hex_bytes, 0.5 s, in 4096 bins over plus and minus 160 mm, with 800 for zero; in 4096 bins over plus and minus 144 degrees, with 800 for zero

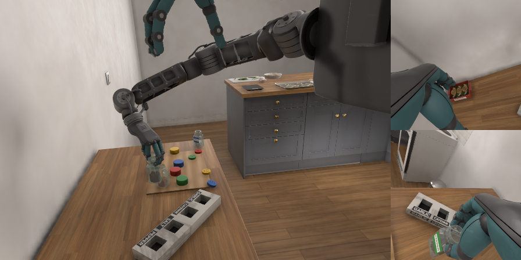R -172 403 821, -1 100 1, 72 1 -69, 31, tips 15 24 124, 24 70 125, 6 71 125, -10 43 56. L -11 18 448, 0 100 0, 90 0 44, 96, tips 15 12 123, 21 -106 124, 4 -106 125, -13 -107 122. Base. Camera 591, -2 35 94, 100 6 0

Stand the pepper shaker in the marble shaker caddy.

3E9C979737FE7FF601D438008008008008008008008008008008008008017FE7FB800800800000800800800800800800800800800800800800800800800
